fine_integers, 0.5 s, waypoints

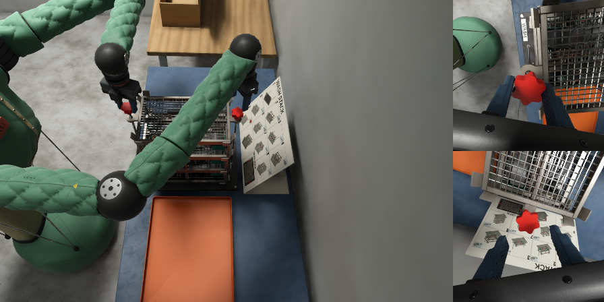R 925 -3 421, 1 1 -100, -46 89 0, 60. L 554 15 381, 0 0 -100, 93 -37 0, 40. Base. Camera 784 -694 1221, 9 53 -85, 100 -8 5
92456,-280,42081,-7466,30443,62,5987,55405,1487,38105,-25999,-17604,-71,4037,0,0,0

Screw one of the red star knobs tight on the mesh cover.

92466,-362,39769,-7213,30548,94,5987,55391,1493,37281,-26154,-17422,-39,3040,-2,1,1
